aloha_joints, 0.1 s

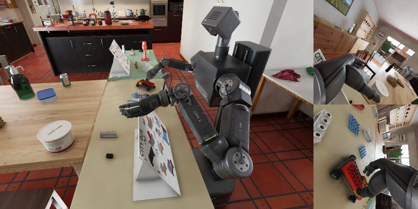R joints -38 47 48 118 69 -58 -62, 377 -514 843, 37 -46 -81, 75 66 -4, 41, tips 12 12 104, 20 67 105, 5 66 105, -8 34 55, -18 33 50. L joints 35 58 -20 142 18 -79 136, 515 232 1096, 81 -55 -23, -56 -83 1, 81, tips 13 10 103, 18 -89 104, 3 -89 105, -11 -90 102, -24 -88 86. Torso joints 636. Base. Camera 477 762 1425, -10 -83 -55, -99 13 -1
[0.612, 1.013, -0.343, 2.477, 0.317, -1.386, 2.381, 1.00, 0.013, 0.010, 0.103, 0.018, -0.089, 0.104, 0.003, -0.089, 0.105, -0.011, -0.090, 0.102, -0.024, -0.088, 0.086, -0.668, 0.823, 0.846, 2.064, 1.205, -1.017, -1.077, 0.51, 0.012, 0.012, 0.104, 0.020, 0.067, 0.105, 0.005, 0.066, 0.105, -0.008, 0.034, 0.055, -0.018, 0.033, 0.050, 0.636, 0.000, 0.000, 0.000]

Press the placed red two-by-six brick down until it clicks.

[0.612, 1.013, -0.344, 2.477, 0.316, -1.385, 2.381, 1.00, 0.013, 0.010, 0.103, 0.018, -0.089, 0.104, 0.003, -0.089, 0.105, -0.011, -0.090, 0.102, -0.024, -0.088, 0.086, -0.695, 0.810, 0.875, 2.073, 1.200, -1.040, -1.083, 0.52, 0.012, 0.012, 0.104, 0.020, 0.067, 0.105, 0.005, 0.066, 0.105, -0.008, 0.034, 0.055, -0.018, 0.033, 0.050, 0.636, 0.000, 0.000, 0.000]
